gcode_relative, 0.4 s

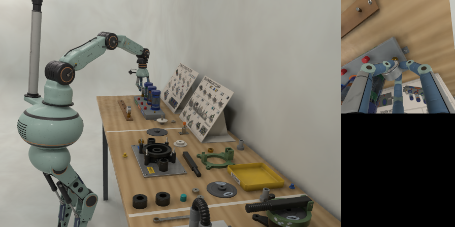R 641 103 89, -2 -5 -100, 100 5 -2, 15, tips 0 -17 146, 10 6 145, -14 8 146. Base. Camera -839 -1660 641, 68 67 -30, 71 -70 5

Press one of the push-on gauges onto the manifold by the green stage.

G91 G1 X-0.1 Y-0.2 Z-14.0 A0.0 B0.0 C0.0 S0.0
M100 (index) 1.1 1.0 0.2
M100 (middle) 0.0 -1.0 0.0
